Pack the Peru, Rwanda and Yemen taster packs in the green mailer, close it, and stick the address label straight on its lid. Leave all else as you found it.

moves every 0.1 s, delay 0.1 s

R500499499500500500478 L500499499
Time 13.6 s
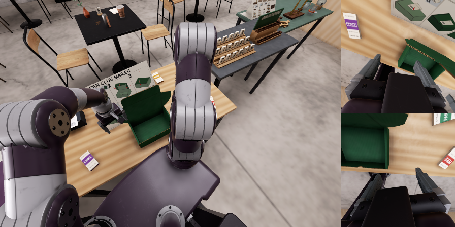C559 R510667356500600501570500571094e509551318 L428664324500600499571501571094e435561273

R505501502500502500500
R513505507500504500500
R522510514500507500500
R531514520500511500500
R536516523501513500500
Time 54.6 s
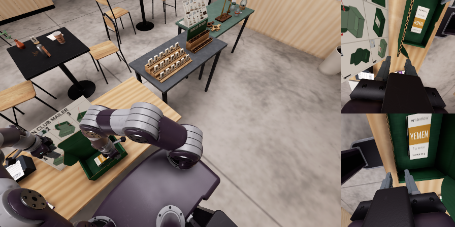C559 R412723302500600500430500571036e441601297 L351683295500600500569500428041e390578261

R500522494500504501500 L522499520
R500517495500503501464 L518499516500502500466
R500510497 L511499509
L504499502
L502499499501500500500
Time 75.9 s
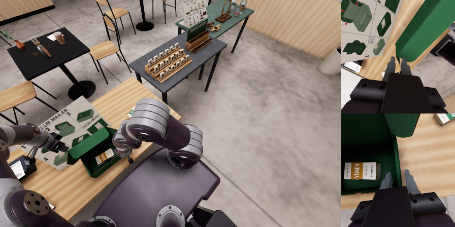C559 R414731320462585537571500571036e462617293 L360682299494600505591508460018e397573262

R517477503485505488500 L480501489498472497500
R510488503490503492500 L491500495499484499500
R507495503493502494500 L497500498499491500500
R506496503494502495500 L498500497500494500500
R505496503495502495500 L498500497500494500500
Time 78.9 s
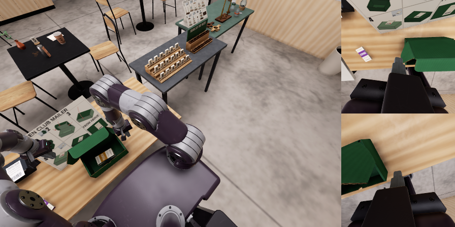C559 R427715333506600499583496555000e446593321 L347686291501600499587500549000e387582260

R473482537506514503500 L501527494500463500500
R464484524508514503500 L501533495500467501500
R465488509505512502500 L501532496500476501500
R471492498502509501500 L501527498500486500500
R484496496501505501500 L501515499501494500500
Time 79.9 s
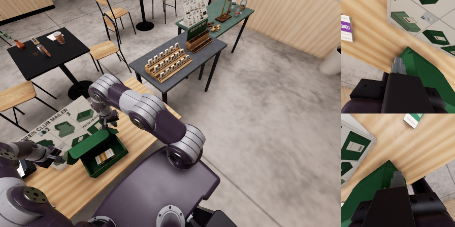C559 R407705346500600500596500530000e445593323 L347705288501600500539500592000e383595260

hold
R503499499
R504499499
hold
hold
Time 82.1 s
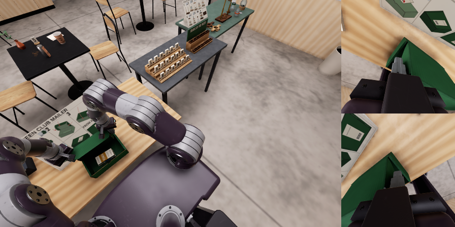C559 R405707335500600500596500530000e442593316 L360706290501600500539500592000e389591264

R504501496 L504501497
R505503494 L506503495
R506504493 L507503493
R507504493 L508504493
R508505492 L508505492
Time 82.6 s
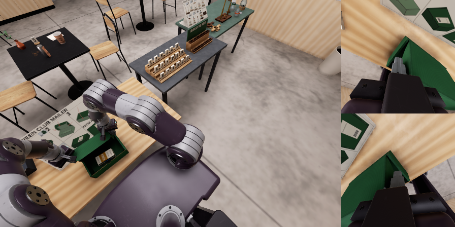C559 R407708333500600500596500530000e442593316 L362708288501600500539500592000e389591264

R507505492 L508506492
R508506492 L508506493
R507506493 L507506493
R508507493 L507507492
R512508488 L512508488
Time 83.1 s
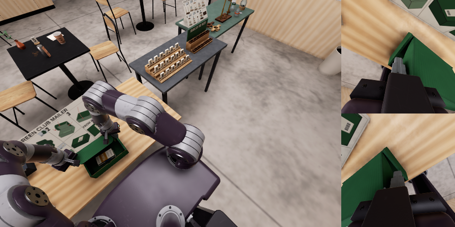C559 R410712329500600500596500530000e442594314 L365711285501600500539500592000e389592263

R516510483 L516510483
R517512482 L516511481
R519515482 L516514480
R520516485 L513516480499500500500
R520517489 L510516481
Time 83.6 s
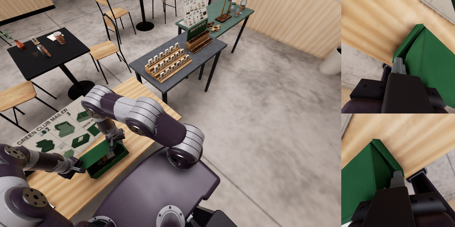C559 R418718321500600500596500530000e441596311 L372718276501600500540500592000e389594262

R517517491 L509516484
R514513492 L508514488
R510497498 L506508493
R508480503500497500500
R503469506500484500500
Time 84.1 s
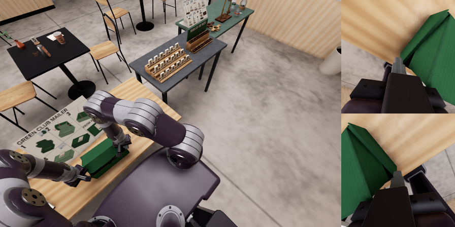C559 R425725317500600500595500530000e441599310 L377726269501600499540500592000e388600260

R499466507500470499500
R495469507500462499500
R493475506499460500500
R491479504499459500500
R489481501500459500500
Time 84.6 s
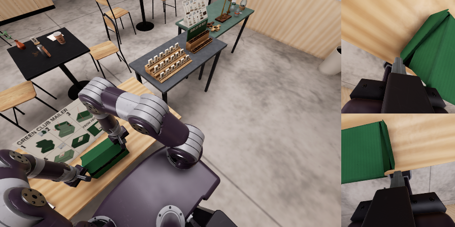C559 R424709320500600501572500569000e445585311 L376725269501600499539500592000e387600260

R486483497501458500500
R482485493501458501540
R476489486501459501540
R470493479502459502540
R467497474502460502540
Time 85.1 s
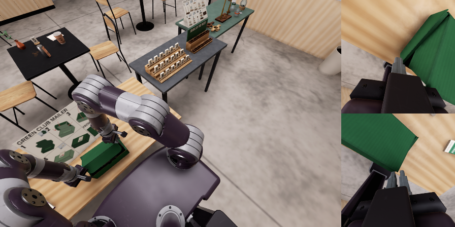C559 R416700318499600501502499600012e444580306 L376725269501600499540500592000e387600260

R465497472501461503540
R471498476501468503525
R479498482501476503500
R490499490500487501500
hold
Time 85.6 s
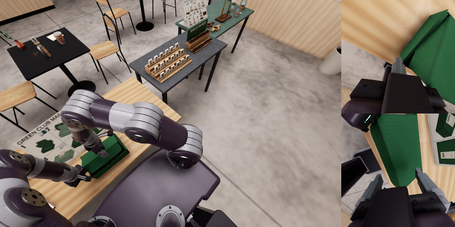C559 R398699304494600502435494576092e440583296 L377725269501600499540500592000e388600260

hold
hold
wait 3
R502499500
hold
hold
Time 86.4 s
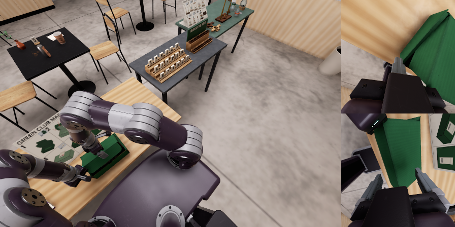C559 R397699303493600501433494574092e439583296 L377725269501600499540500592000e388600260

R502506500500500501500
R502514499
R502520498500499501500
R502522498
R503521498
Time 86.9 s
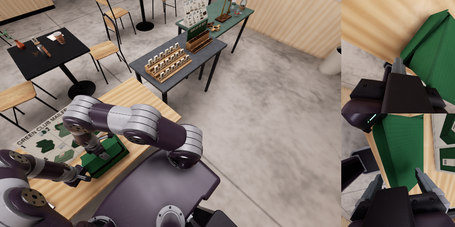C559 R397704303492600501433494574092e438588296 L377725269501600499539500592000e388600260

R502517499500499501488
R501510500501499503500
R501503500501500505483
R501501501502499512500
R501503501503498519490
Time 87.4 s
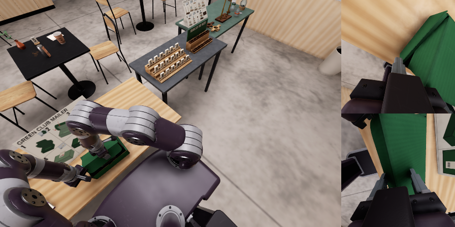C559 R398712303486599502432489573063e437593296 L377726269501600499540500592000e388600260

R500504501505497521500
R500503501505497519490
R501501502503498511500
R502501500500500504497
hold
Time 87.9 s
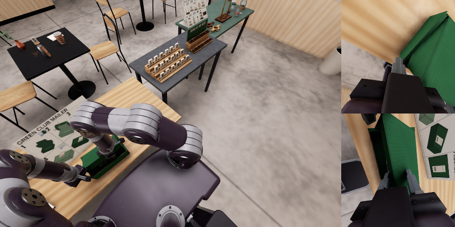C559 R397714304458591508436465568045e439594296 L376725269501600499540500592000e387600260

R502501500500500500500 L501498499
R503505498502499505500 L498492495
R505510496503497511500 L494486492
R506513495504496514500 L493483491
R506514496504496514500 L491484491500502501540
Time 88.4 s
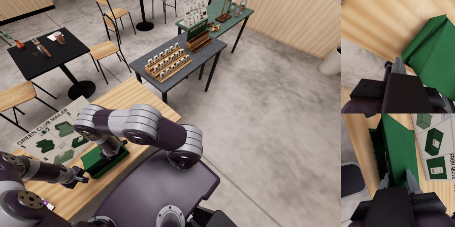C559 R397716303450586509438457566043e439598295 L375723267501600499540500592000e387597258

R506512496504497512500 L486489492500510502500
R505510497502498506503 L479493492501520503500
R506507496497502492500 L466493491503526508500
R507504495492506478515 L457492490504527514500
R507502494492506474500 L458492490503525516500
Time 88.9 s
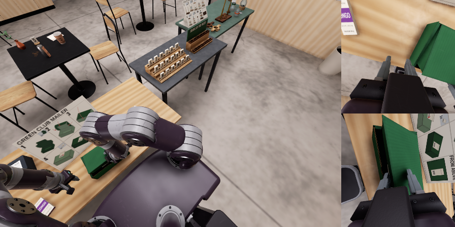C559 R399721301440579510441448562047e439607294 L364717262495600503562501579040e383592251

R506501495494505475500 L461492491501522516500
R507503495495504477510 L465492492500519516500
R505504496495503481500e486499502 L468494494499517516500
R503505496496502485500e481501502 L470496495498515516500
R503507497498501487500e487508500 L471497496498514515500
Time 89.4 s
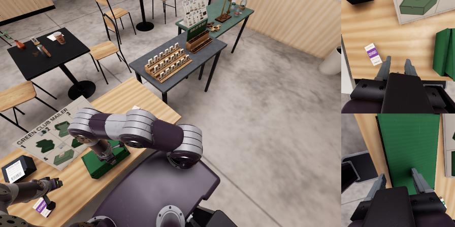C559 R402723298481598503433485572072e434600294 L342714258468594513586523546040e389597239

R503506498499500489504e493509499 L474497497498512514500
R503505498499500493500 L479499498497510512500
R502504498499500496500 L483499499498509511500
R502504499499500497500e499506500 L485500500498508510500e506518495
R502504499499500497500 L485501500497508510500e498512498
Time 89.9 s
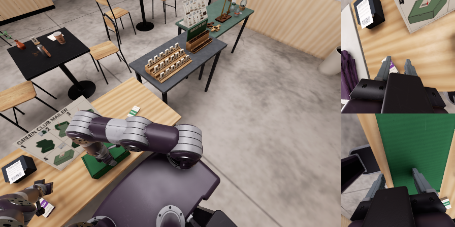C559 R403726297496600501432497573077e431603294 L329714257451585518586544526040e398609233

R502504499499500497500e500505500 L484501499497508510500e494510499
R502505499e500504500 L478502500496511513500e489513499
R502507499e499508501 L466507503493518520500e480523499
R502507500500500499500e499509501 L456511506491525526500
L455514508492527527500
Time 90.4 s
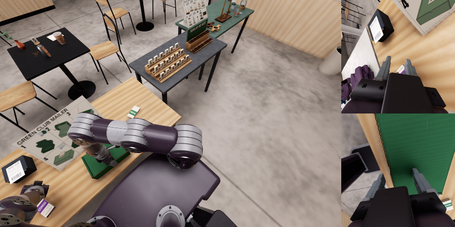C559 R403728297499600501432499573077e430606293 L314717258435572525574567500040e392617232

R502497500 L460512509495526526500
R501486500 L471508508499523523500
R501477508499499500500 L484504506503517517500
R501478526499497500500e501489507 L496501503503508508500e487514494
R500484543500495500500
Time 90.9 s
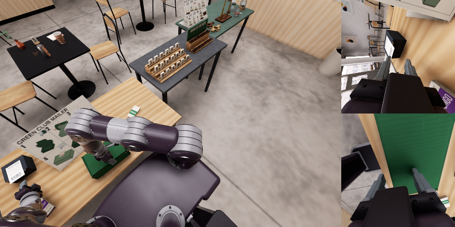C559 R404722300500600500431500572076e431602295 L297723262427546550538589474040e384641226

R500492553499494500500
R499497556500494500460
R499500555501494500460
R499500555501494500460
R499499555501494500460
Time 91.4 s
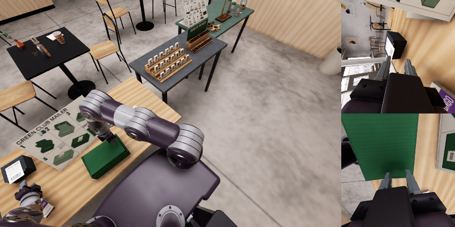C559 R402719328500600500423500564036e436601312 L297722261427545551537589474040e382641225

R500499551501494500500
R500499541501495500500
R500499529501497500500
R500500513 L501498500
R501499503
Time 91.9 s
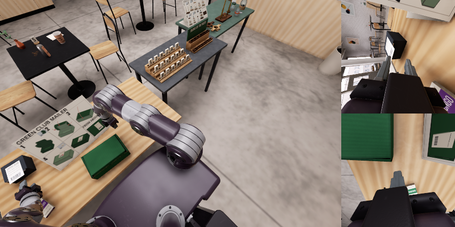C559 R402719350501600500418501558000e441609325 L297722261427545551537589474040e381641225

R501499500
R501499500500500501500
hold
hold
hold
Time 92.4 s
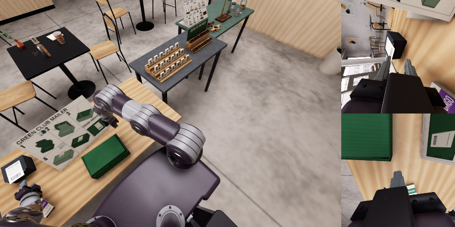C559 R401719350500600500418500558000e441609326 L297722262427545551537589474040e381641225

hold
R501499499
L502498500
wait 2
R502498489500501500500
R504497477500503500500
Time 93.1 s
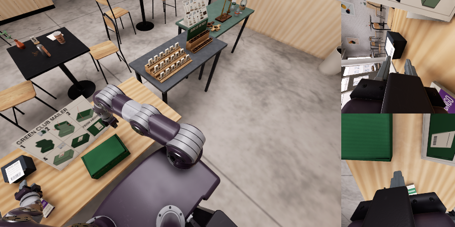C559 R401719350500600500418500558000e441609326 L297722262427545551537589474040e382641225

R505496464500505500500 L501498499
R506496456500507500500
R506496452500507500500
R506496450500507500500
R506496450499507500500
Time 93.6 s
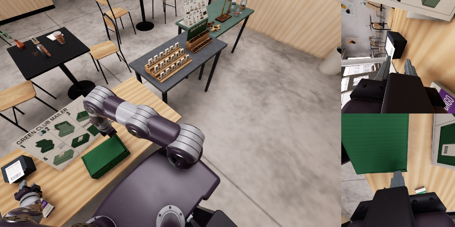C559 R403718330500600501424499565000e437601315 L297722261427545551537589475040e381641225

R506496451499507500500
R504501452499506500500
R501506454499505500500
R499510463
R498511475499501499500
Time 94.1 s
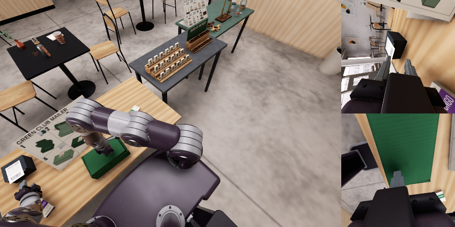C559 R405718304500600501433499574000e433597298 L297722262427545551537589474040e381640226

R498511488
R500510497 L502498501500501501500
R501509500500500501500
R502509500 L501499500500500500500
R501508500
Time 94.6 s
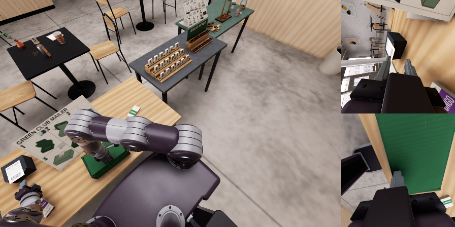C559 R404724297500600500434500575000e431602294 L297722262427544551536590474040e381641226

R501508500
R501507500 L502498500
R502505500
R502504500
R502504500
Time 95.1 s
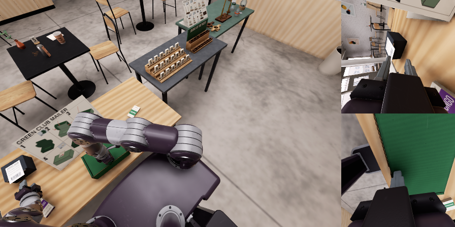C559 R404728297500600500434500575000e431606294 L297722262427545551537589474040e381641226

hold
hold
hold
R502499500
R502496500
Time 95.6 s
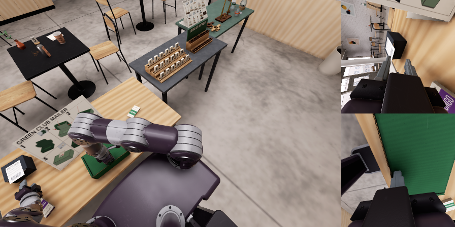C559 R403728297500600500433500575000e430607294 L297722262427545551537589474040e381641226

R502492500
R501488500
R501483500
R501480500
R501486500
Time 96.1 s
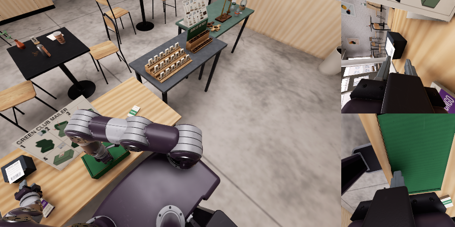C559 R404722297500600500433500575000e431602294 L297722262427545551537589474040e381641226

hold
hold
hold
B499503498
B496512492
B492524483
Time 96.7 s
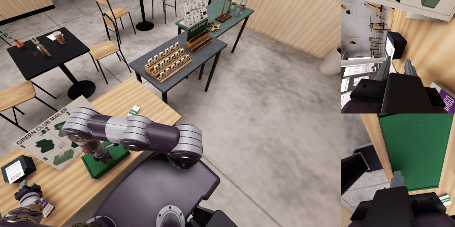C559 R404720297500600500434500575000e431599293 L297722262427545551537589474040e381641225

B488536475
B484546468
B482553464
B482556462
B482557461
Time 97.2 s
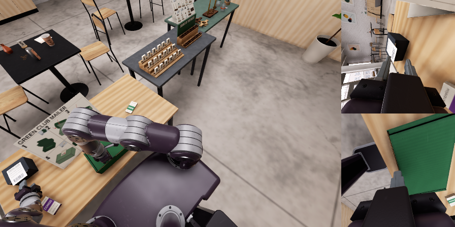C559 R404720297500600500433500575000e431599293 L297722262427545551537589474040e381641226

B483552463
B485547467
B488538474
B491525483
B495512491
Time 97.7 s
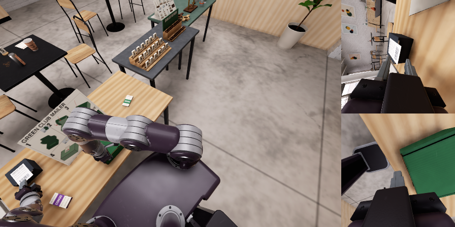C559 R404720298500600500434500575000e432599294 L298722263427545551537589474040e381641226

hold
hold
hold
hold
hold
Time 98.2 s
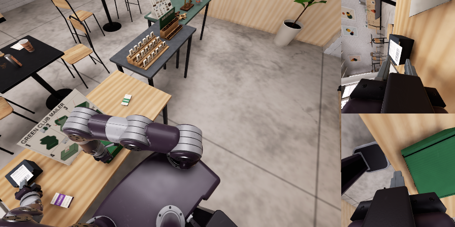C559 R404720297500600500434500575000e431599293 L297722262427545551536589474040e381640225

hold
hold
hold
hold
L494503503500499500500
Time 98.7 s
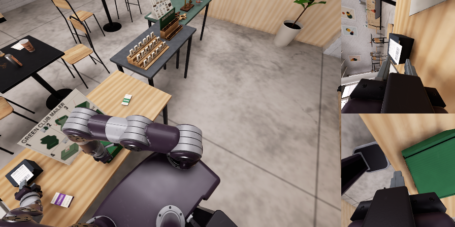C559 R404720297500600500433500575000e431599294 L298722262427545551537589474040e381641226

L486507506501498501500
Re500500500 L483508508501498501500e494520507
L483506509500498501500
L485503509
L488501508500499500500
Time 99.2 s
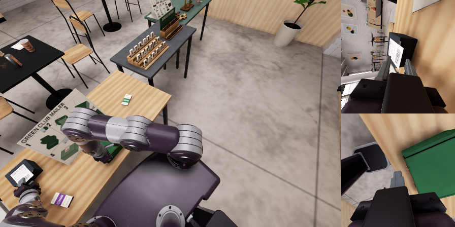C559 R404720297500600500433500575000e432599294 L291725265425544550536590476040e380648228

L494499505
hold
L501497500
L501498500500500500460
hold
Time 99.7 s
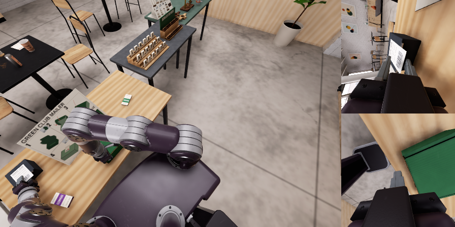C559 R404720297500600500433500575000e432599294 L286726267425544549537590476040e379652229

L502498500
hold
L503498500
L501489500
L500477501
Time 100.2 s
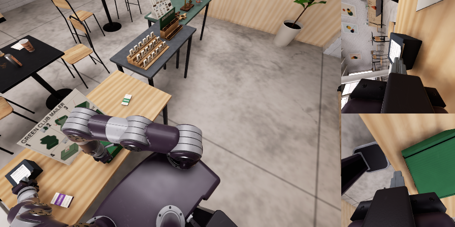C559 R404720297500600500433500575000e432599293 L286726268425543549536590476000e379652229

L498467502
L501463502
L511465499
L524473494
L537484489
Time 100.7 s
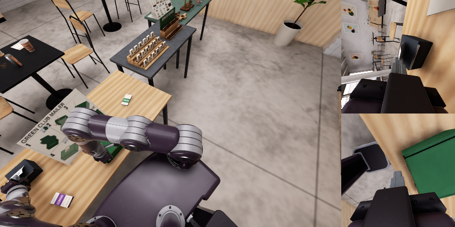C559 R404720297500600500433500575000e431599293 L287711268425544549537590476000e377634230

L547494485500500500500
L553499484
R501499502 L554499486
R501499511500499500500 L554499492
R501499523500497500500 L554500499
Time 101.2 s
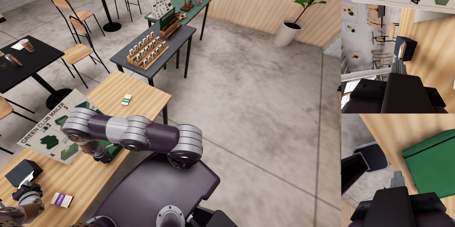C559 R404720298500600500434500575000e431599294 L312707261425544549537590476000e386619227

R500500537500495501500e502502513 L554501509e515491509
R499500547500494501500e503503515 L553500517e509492519
R499500551499494500500 L550500526500501501500e509495527
R499501553499494500500 L546500532e511498535
R499501553500493500500 L543500536e516500540
